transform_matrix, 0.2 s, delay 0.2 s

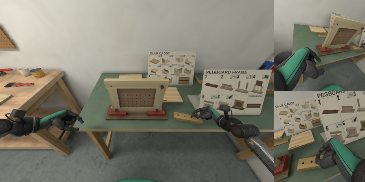R 449 -348 74, 40 59 -70, 82 -58 -2, 4, tips 15 33 124, 16 59 125, 7 44 65, -10 41 58, -21 41 52. L 336 276 140, -10 -75 -66, -99 6 9, 13, tips 15 -27 124, 15 -67 126, 7 -43 74, -10 -40 66, -22 -39 60. Base. Head 0 39. Camera 103 0 558, 75 0 -66, 0 -100 0
right matrix: 0.415 0.817 0.401 0.449 0.564 -0.577 0.592 -0.348 0.715 -0.019 -0.699 0.074; gripper: 0.004; thumb: 0.015 0.033 0.124; index: 0.016 0.059 0.125; middle: 0.007 0.044 0.065; ring: -0.010 0.041 0.058; little: -0.021 0.041 0.052
left matrix: 0.031 -0.994 -0.104 0.336 -0.664 0.057 -0.746 0.276 0.747 0.093 -0.658 0.140; gripper: 0.013; thumb: 0.015 -0.027 0.124; index: 0.015 -0.067 0.126; middle: 0.007 -0.043 0.074; ring: -0.010 -0.040 0.066; little: -0.022 -0.039 0.060
base: 0.000 0.000 0.000
head: 0.002 0.680

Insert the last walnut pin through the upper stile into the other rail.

right matrix: 0.458 0.776 0.433 0.436 0.303 -0.594 0.745 -0.320 0.836 -0.210 -0.508 0.097; gripper: 0.000; thumb: 0.016 0.040 0.121; index: 0.017 0.051 0.123; middle: 0.007 0.045 0.062; ring: -0.011 0.042 0.056; little: -0.021 0.042 0.051
left little: -0.021 -0.039 0.060
head: 0.003 0.680
